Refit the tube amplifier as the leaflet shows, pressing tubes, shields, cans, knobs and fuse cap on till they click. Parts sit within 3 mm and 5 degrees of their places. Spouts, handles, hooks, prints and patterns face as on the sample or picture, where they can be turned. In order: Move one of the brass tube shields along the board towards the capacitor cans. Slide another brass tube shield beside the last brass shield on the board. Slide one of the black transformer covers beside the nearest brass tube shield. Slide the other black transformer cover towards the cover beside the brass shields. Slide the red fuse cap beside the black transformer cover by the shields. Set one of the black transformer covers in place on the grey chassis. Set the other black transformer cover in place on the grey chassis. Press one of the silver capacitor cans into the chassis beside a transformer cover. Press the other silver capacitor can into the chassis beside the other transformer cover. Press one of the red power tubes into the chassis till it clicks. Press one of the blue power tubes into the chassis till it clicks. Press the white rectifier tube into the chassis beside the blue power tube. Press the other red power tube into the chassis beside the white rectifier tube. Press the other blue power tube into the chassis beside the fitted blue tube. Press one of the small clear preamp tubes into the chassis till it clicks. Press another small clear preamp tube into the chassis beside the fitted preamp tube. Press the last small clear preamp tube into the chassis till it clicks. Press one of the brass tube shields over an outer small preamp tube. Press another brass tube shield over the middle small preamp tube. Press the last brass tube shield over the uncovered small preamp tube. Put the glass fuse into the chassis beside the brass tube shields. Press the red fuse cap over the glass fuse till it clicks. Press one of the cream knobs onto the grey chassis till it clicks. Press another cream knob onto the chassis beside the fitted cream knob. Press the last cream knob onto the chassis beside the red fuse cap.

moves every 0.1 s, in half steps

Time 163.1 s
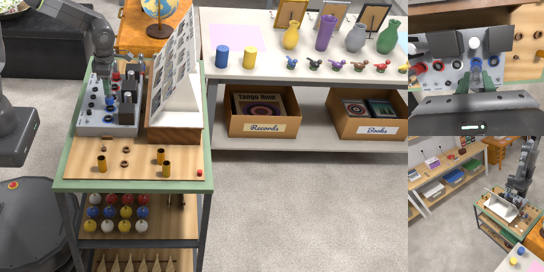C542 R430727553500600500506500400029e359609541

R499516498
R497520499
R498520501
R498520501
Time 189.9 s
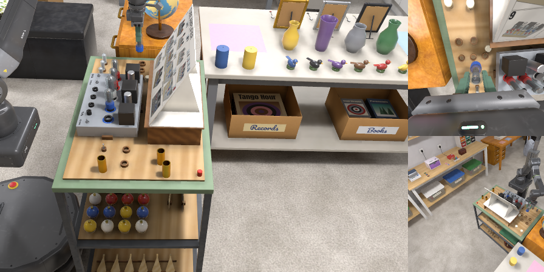C542 R447717635500600500505500400029e376630581

R482458402
R479472395
R481478394
R481478394
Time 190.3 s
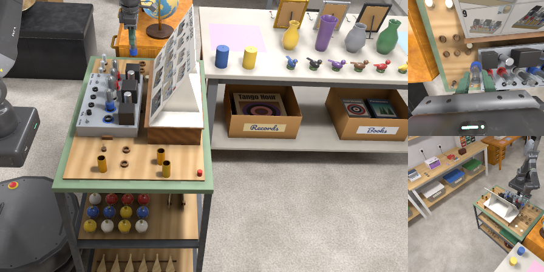C542 R444711616500600500505500400029e370619567

R481478394
R480478392
R480478392
R480478392
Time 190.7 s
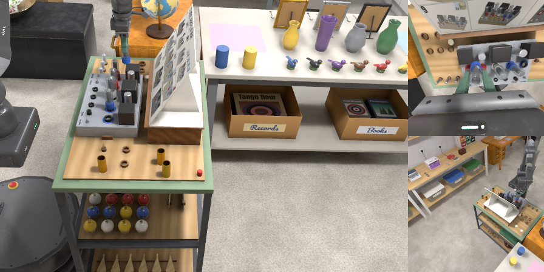C542 R440707594500600500505500400029e362612553

R481478394
R481478394
R481478394
R481478394
